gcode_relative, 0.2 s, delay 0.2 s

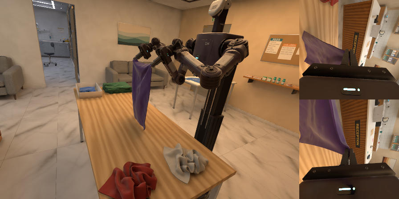R 564 -214 1302, 77 16 -62, 61 12 79, 3. L 511 40 1304, 77 16 -62, 60 13 79, 3. Base. Camera 829 886 1423, -33 -87 -36, -94 31 11

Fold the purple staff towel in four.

T1 G91 G1 X0.0 Y0.0 Z0.0 A0.0 B0.0 C0.0 S0.0
T2 G91 G1 X0.0 Y0.0 Z0.0 A0.0 B0.0 C0.0 S0.3
